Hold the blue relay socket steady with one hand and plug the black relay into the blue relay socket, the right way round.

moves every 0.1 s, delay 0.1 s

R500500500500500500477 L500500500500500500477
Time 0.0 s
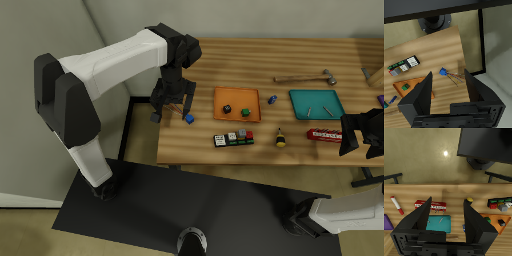C563 R620634295502600500401502516075 L480633327500600500401500516075

R500500504500498501500 L501501501499499500500
R499501510501494501500 L503503502499498499500
R497502521502488503500 L506506504497495499500
R493504533503480504500 L508510508495492498500
R489506543504474506500 L510514511494489498500
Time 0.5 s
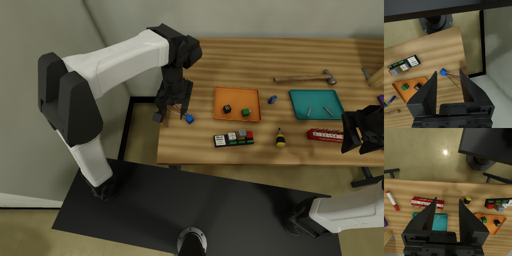C563 R620635300499600501400499505052 L482635328502600497401502511052

R485508548504471506500 L511516513493488497500
R481510551504470507500 L512516513493488497500
R477511552505470507500 L512516514493487497500
R472512551505470507500 L511517514493487497500
R468513548505469507500 L511518514492487497500
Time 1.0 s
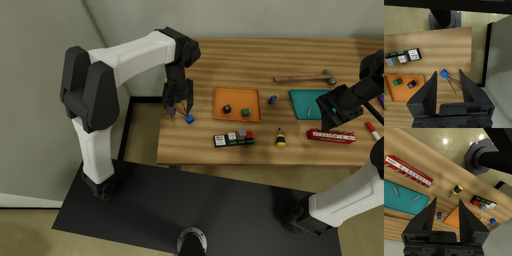C563 R611639323487599505409490459052 L487642333507599487401506491052

R464515547505469507500 L510518514492487498500
R461516546505470508500 L509517514492487498500
R457517544505470508500 L508517514492487498500
R454517542505471507500 L508518514492487498500
R451518537505471507500 L508519514493488498500
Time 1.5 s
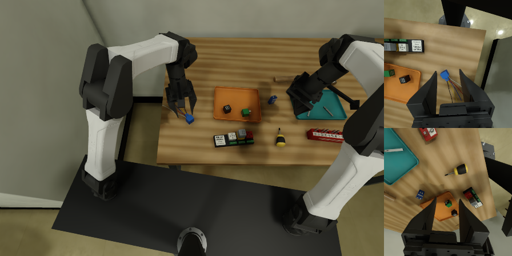C563 R593646345473596504442487420052 L491650340515596477405507470052

R449518533505472508500 L507519514493488498500
R447519529505472508500 L506519514492487497500
R445519526505473508500 L506520515492487498500
R443520522505474508500 L505520514492487498500
R441521518505474508500 L505520514492487498500
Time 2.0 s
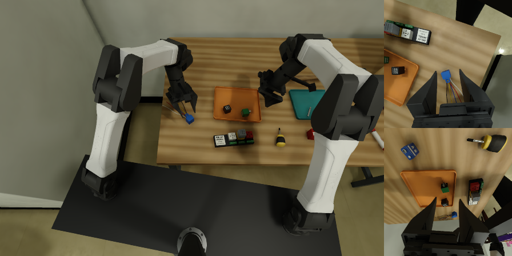C563 R569655359461592498484491402052 L493659346523592469413505451052

R441520514505475508500 L503519513492488498500
R444518511505477508500 L502519513492489498500
R453515507504481507500 L501516511494490499500
R466512504502486505500 L501512508495493499500
R479508502501492503500 L501507505497496499500
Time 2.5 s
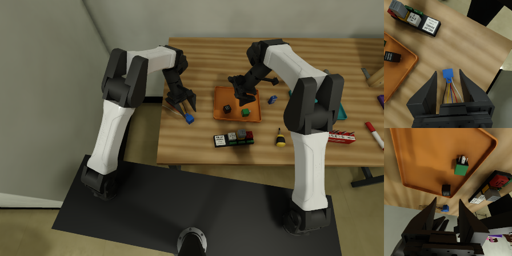C563 R544662365452587489521499402052 L494667351531588463423500436052

R490504501501496501500
hold
L500501502500499500500
R498503499
R496506499499500500500 L500505502
R494512498 L499511502500498500500
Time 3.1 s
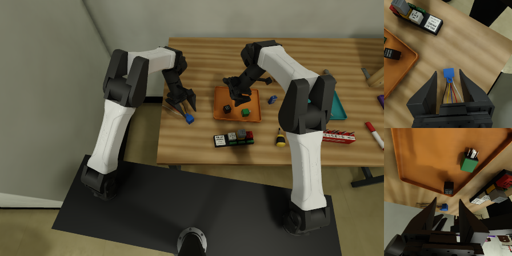C563 R541664365452587488526500403052 L495668352533587462424500434052

R490519497498501500500 L498519502
R487526495498502500500 L497526501500498500500
R487527495 L498528500
R489527496 L498527500
R492521497499501501500 L499522500
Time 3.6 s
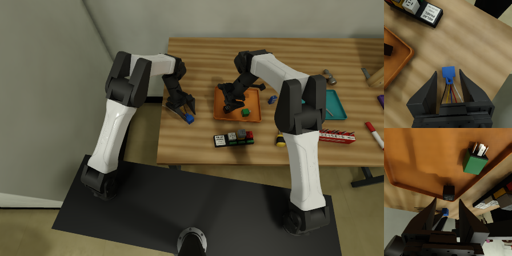C563 R536672364452587487524499403052 L494678353533587464426501433052

R494516498 L499516500
R496511497 L498511500
hold
R498506497 L499504499
hold
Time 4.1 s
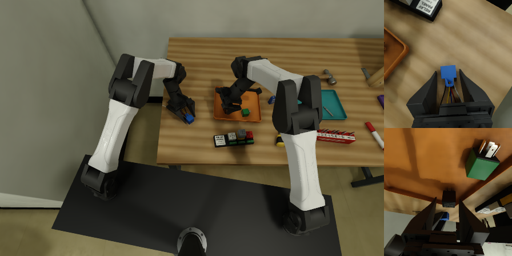C563 R535677364451586488523499403052 L494683353533587464426501433052

R498504498499500500460 L498503499499499500460
R498503498499500500460 L498503499499499500460
R498503498499500500464 L499503499499500500460
R498504498 L499503500499500500470
hold
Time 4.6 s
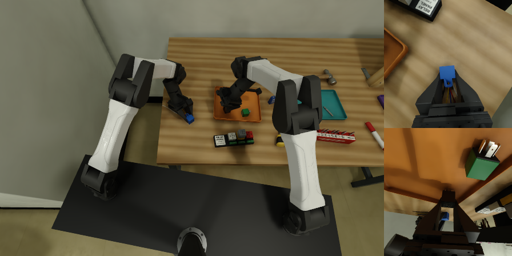C563 R534677364451586488523499403027 L494683353534587464426501433029

L499502500
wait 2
R498498498 L499499500
R497491498 L499495500
R494481500501499501500 L499488500
R489472503505498504500 L499480501
R480470505512496508500 L498473502500499499500
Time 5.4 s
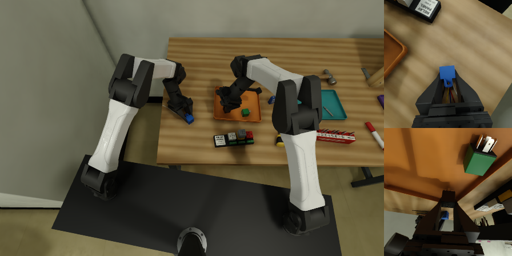C563 R534674363451586487524499403027 L494681352533586462426499433029

R471473505517493513500 L499471500500498498500
R465480499521490516500 L497472496497497496500
R462484494523488517500 L494475489494495495500
R463484484524487518500 L492478483491494493500
R465481478524487518500 L491480480489493492500
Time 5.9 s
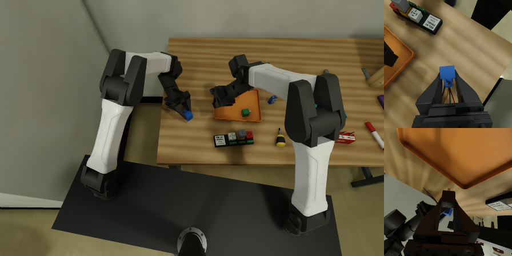C563 R520665362434575503533533411027 L492670349539583460429499430029

R470478470524487518500 L492480480489492491500
R474475463524486517500 L492479481489491491500
R478473456524485517500 L492479482490491491500
R481472450524485517500 L493480484491492491500
R486474446523485516500 L495483487493493493500
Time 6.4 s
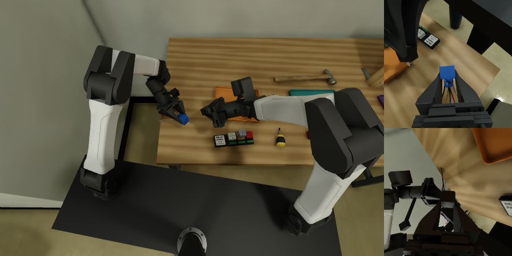C563 R507656346414550510534571439027 L488662340554569452438494422029

R490476444522486514500 L497487491496495494500
R491481454518488512500 L498492496498497496500
R490486467514491509500
R490492483509494506500
R490496493
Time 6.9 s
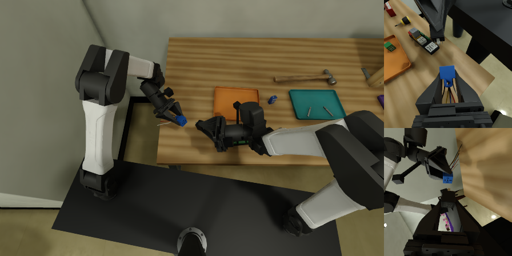C563 R503649326405530505527590467027 L487659337561563451442493419029

hold
hold
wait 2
R493503503501501501500
R487506506502502502500
R485507508502503502500
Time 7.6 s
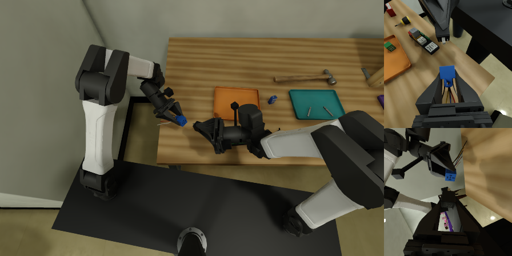C563 R500648325404529504526592469027 L487659337561563451442493419029

R485505509502503503500
R486503509
R487503508501501502500
R489502507501501501500
R491501506
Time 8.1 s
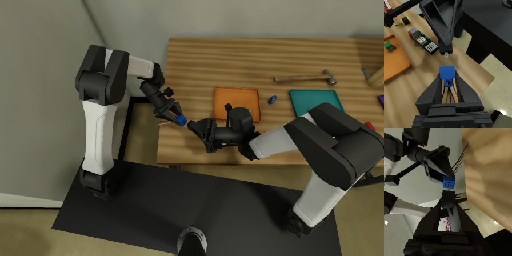C563 R494652328404526508522592469027 L487659337561563451442493419029

R494500504
R496499503
hold
hold
R498496504501500502500
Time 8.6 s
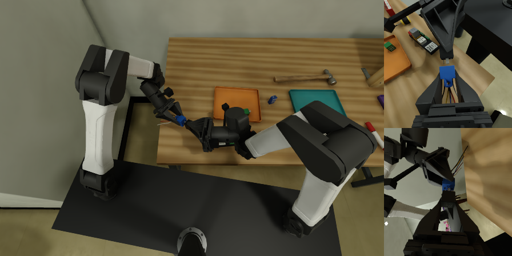C563 R492653329404526509522592469027 L487659337561563451442493419029

R498496505
R497496503
hold
R498497502501500501500
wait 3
R498497504 L501496500
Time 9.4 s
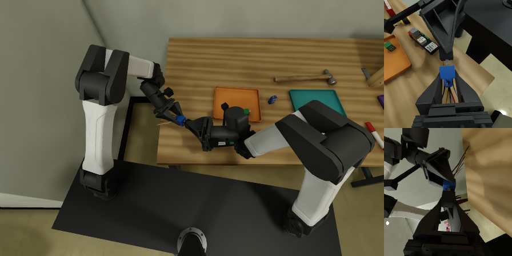C563 R492653330404525509521593469027 L487659337561563451442493419029

R497497504
R495498503
R496499504501501500500 L502493499498499498500
R496498505502501500500 L506489496497499497500
hold
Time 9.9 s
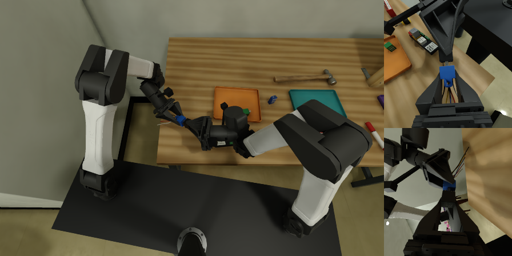C563 R491653331404525509521593469027 L487659336561563451442493419029

L505489497
hold
R497498505
L506488496496499496500
R496499508502503501500 L511481492493498494500
R496499511503504501500 L517471488490497491500
R495500515504506500500 L525460482485497488500
R493500518504507500500 L532448476480496484500
R490500521505505503500 L538439472475495482500
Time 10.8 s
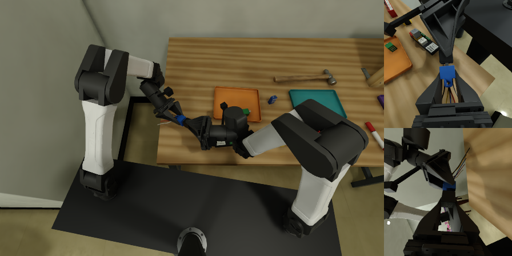C563 R491653332404524511520593469027 L488658336562561451442494419029

R489500524507504504500 L543431470472494480500
R490502524503510496500 L542433470
R492505523499516488500 L540435470473494481500
R490503523501512494500 L542433469
R490501522506504504500 L545430467471495480500
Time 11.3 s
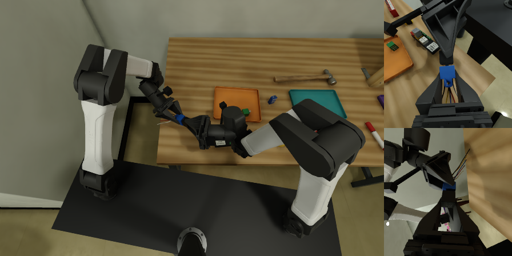C563 R490653333404526513521593469027 L487658337562561451442494418029

R493503521504507500500 L543432467472495480500
R495504520500514491500 L542435468473495481500
R493502520501511495500 L544432467472495480500
R491500521505504504500 L545429466471495479500
R494502521503507500500 L544432467472495480500
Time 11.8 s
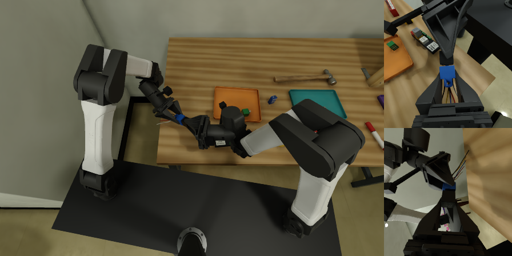C563 R490654333404524512520593470027 L488658337562561451442494418029

R496503519499514491500 L542434468473495481500
R494501520501510495500 L544432467472495480500
R492500521505503504500 L545430466471495479500
R494503521503507500500 L544433468472495480500
R496504520499514491500 L542435468473495481500
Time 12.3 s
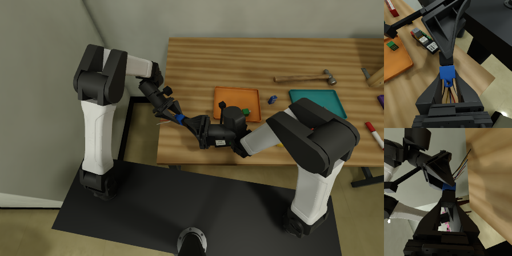C563 R489654333403521510518594472027 L487658337562561451442494419029

R494502521501511495500 L544432467472495480500
R493500521505504504500 L545430467471495479500
R495503521503507500500 L544433468472495480500
R497504519499513491500 L542435469473495481500
R495502520501510495500 L544433467472495480500
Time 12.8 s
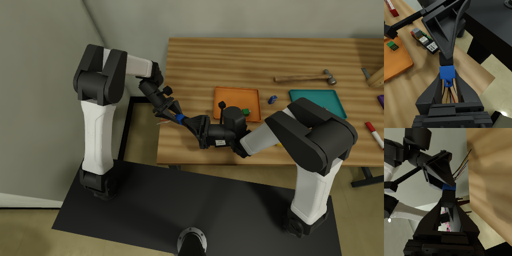C563 R489654333403523511519594471027 L487657337562562451442494418029

R493501520505504504500 L545431466471495479500
R495503520503507500500 L543434468472495480500
R497505519499514491500 L541436469473495481500
R495502520501510495500 L543433468472494480500
R493501521505504504500 L545431467471494479500
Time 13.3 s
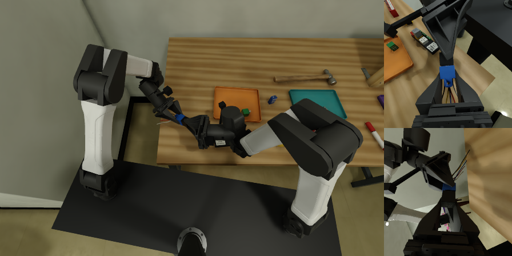C563 R489653333404526513521593469027 L487657337562561451442494419029

R495503520503507500500 L543433468472495480500
R497505520500514491500 L541436470473495481500
R495502520502511495500 L543433469472494480500
R494500521505504504500 L545430468471494480500
R496502521503507500500 L544433469
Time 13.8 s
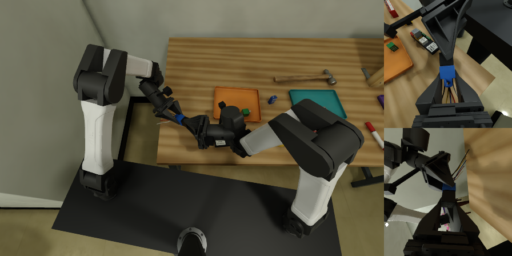C563 R489654333404524512520593470027 L488657337562561451442494419029

R497504519500513491500 L542436470472495481500
R496502520501512494500 L543433469472494480500
R495502522504507501500 L545432469471493480500
R496503521504507500500 L544435470472494481500
R497503520502511495500 L542437470
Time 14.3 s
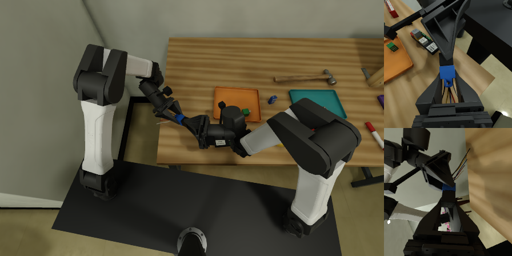C563 R489654333403522510519594471027 L488657336562561451442494419029

R496503521 L544434469
R496503521502510497500
R497503517502507499500 L536448475477495484500
R498502512502505500500 L526464481483497489500
R499501507501503500500 L516477488489498493500
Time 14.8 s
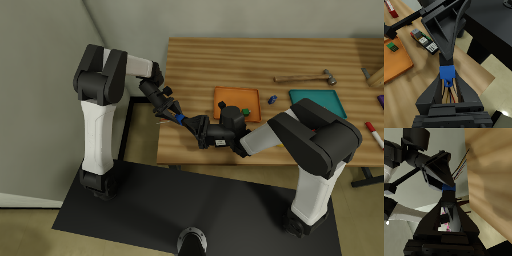C563 R489653333403523511519593470027 L487658337561563452442495419029

R500501502500501500500 L507490494495499497500
R501500499499500501500 L499501500499499500500
R501500496499499501500 L493508504502500503500
L496505503501500502500
R500501497 L501501499499500500500
R500501498 L500500499
hold
hold
R499500498500500500521
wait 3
R502499499
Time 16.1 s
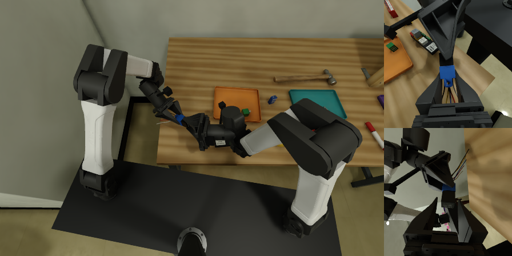C563 R489654333403524511519593470048 L486658337562563452442494419029

R505498497
R511496495
R521492495500500501500
R531490502500503501500 L502502501500501501500
R537492512500507501500 L503506505503503503500
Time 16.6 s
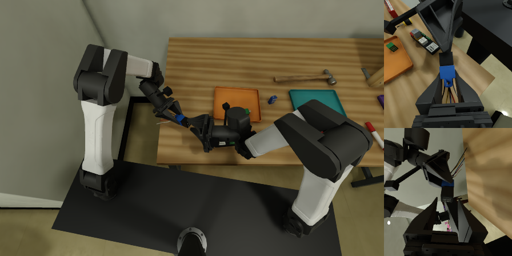C563 R495652331403523511519593469048 L486658337561563452442494419029

R541495521500510500500 L506513513507506506500
R542497525500512500500 L511521522512510510500
R536498523500511500500 L515527528516512513500
R526499516500508500500 L516530531517512514500
R515499509 L513531526515510512500
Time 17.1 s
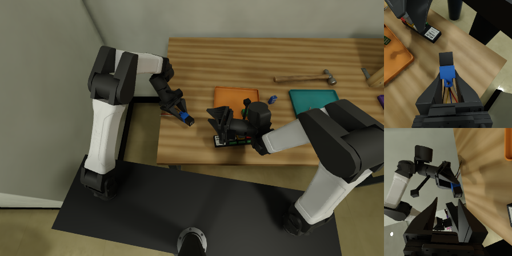C563 R513651342407523527514593466048 L490668346544579457432499427029

R508499504 L510532519510507508500
L506530509505504504500
L504526504
L502518501
L502511501500500500500
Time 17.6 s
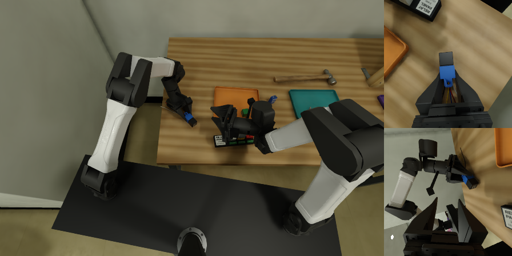C563 R515651343407523529513593466048 L493682353532588464426500433029

L503505500
hold
hold
L501504500500500500519
hold
hold
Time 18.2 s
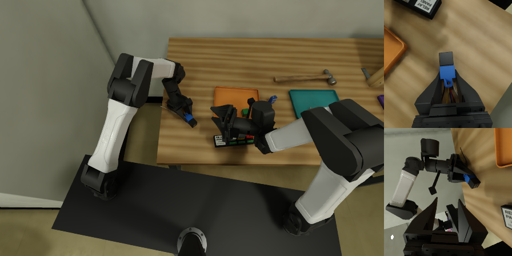C563 R515651343407523529513593466048 L493683353533588465426500432043

hold
L501503499
L501500499
L501494499
L501484499500500500500
L502473503503500499500
L504462508506500497500
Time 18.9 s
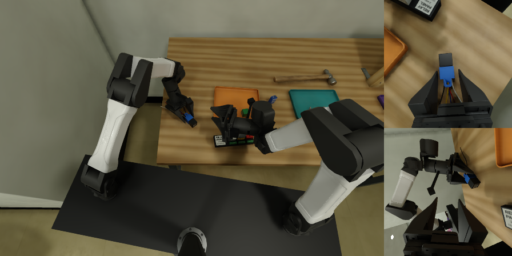C563 R515651343407523529513593466048 L493680352532588464426500433048

L506461509508500497500
L506467507507500497500
L503478506505500498500
L502489502
hold
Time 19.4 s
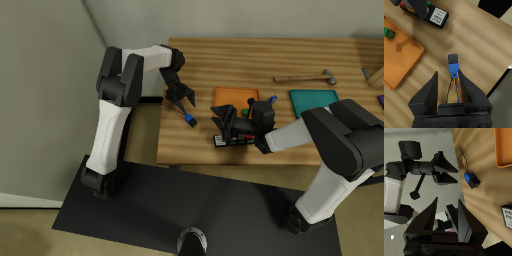C563 R515651343407523529513593466048 L495667356536589473426509433048

L501496501
hold
hold
hold
hold
